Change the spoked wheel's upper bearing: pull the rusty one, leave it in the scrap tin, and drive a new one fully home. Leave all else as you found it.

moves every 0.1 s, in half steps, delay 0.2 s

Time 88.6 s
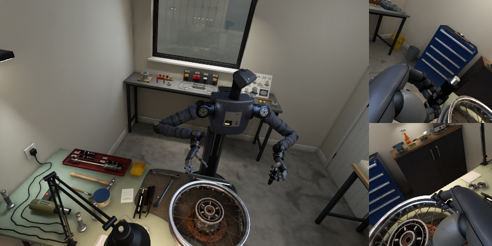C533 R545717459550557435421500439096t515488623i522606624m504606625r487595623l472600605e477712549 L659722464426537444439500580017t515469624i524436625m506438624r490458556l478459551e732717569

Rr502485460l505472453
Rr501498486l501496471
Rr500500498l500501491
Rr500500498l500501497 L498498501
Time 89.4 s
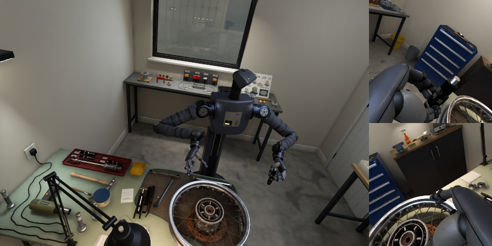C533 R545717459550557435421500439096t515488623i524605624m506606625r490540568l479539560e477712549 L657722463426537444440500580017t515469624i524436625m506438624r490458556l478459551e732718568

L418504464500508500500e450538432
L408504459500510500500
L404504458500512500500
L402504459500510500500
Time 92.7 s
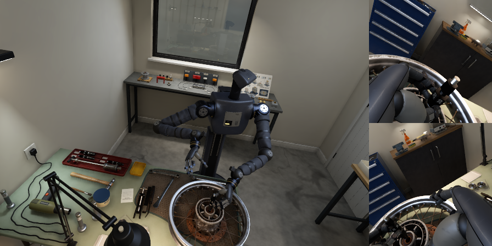C533 R545717459550557435421500439096t515488623i524605624m506606625r490540566l479539560e477712549 L568742425412539473470498595017t515469624i524436625m506437624r490458556l478459551e664723514

L501508502
L501506502
hold
hold
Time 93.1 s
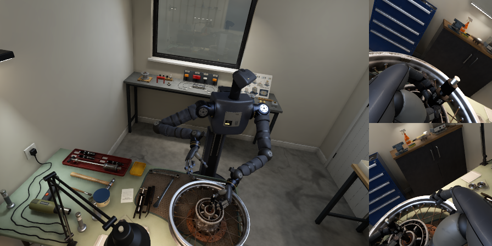C533 R545717459550557435421500439096t515488623i524605624m506606625r490540566l479539560e477712549 L568744426412540474470497595017t515469624i524436625m506437624r490458556l478459551e663724514

L500498500
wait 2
L501500502
hold
L501502502
L500504500
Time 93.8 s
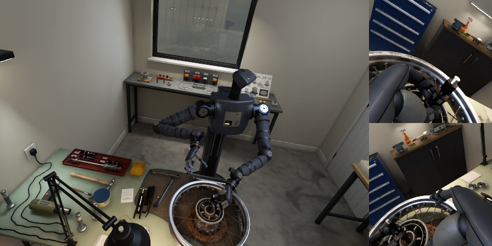C533 R545717459550557435421500439096t515488623i524605624m506606625r490540566l479539560e477712549 L568745426412540474470497595017t515469624i524436625m506437624r490458556l478459551e663724515

L500508500
L501508502
L501508502
L501508502
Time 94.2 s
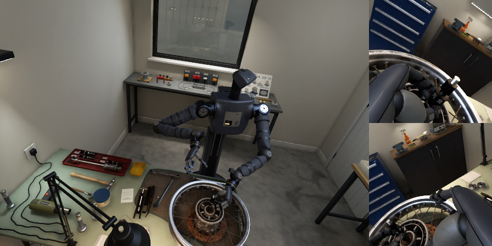C533 R545717459550557435421500439096t515488623i524605624m506606625r490540566l479539560e477712549 L568746426412539474470497595017t515469624i524436625m506437624r490458556l478459551e663725515

hold
L500508500
hold
hold
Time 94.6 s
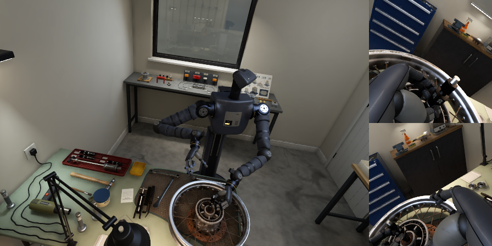C533 R545717459550557435421500439096t515488623i524605624m506606625r490540566l479539560e477712549 L568746426412539474470497595017t515469624i524436625m506437624r490458556l478459551e663726515

L500500500
L500494500501500497500
L500494500
hold
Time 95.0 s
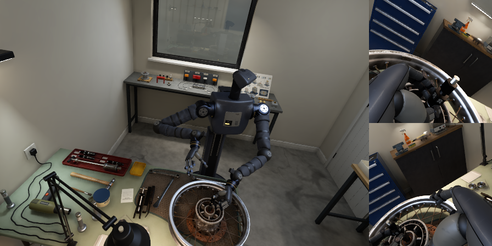C533 R545717459550557435421500439096t515488623i524605624m506606625r490540566l479539560e477712550 L568746426412540474470497595017t515469624i524436625m506437624r490458556l478459551e663725515

L503496501
hold
hold
L500500500
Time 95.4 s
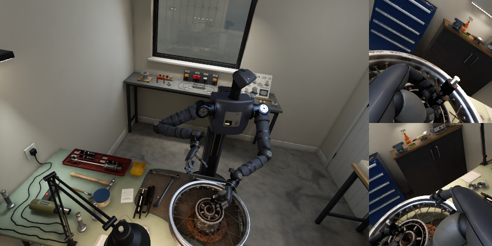C533 R545717459550557435421500439096t515488623i524605624m506606625r490540566l479539560e477712550 L568745426412540474470497595017t515469624i524436625m506437624r490458556l478459551e663725515

L500504500
L501504502
L501504502
L500506500
hold
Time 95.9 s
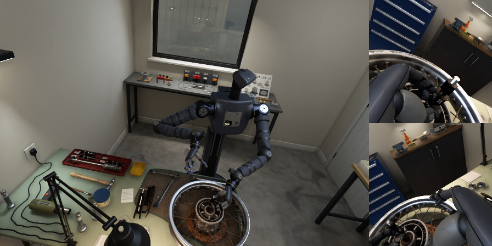C533 R545717459550557435421500439096t515488623i524605624m506606625r490540566l479539560e477712549 L568746426412540474470497595017t515469624i524436625m506437624r490458556l478459551e663725515

L501500502
L501500502
hold
hold
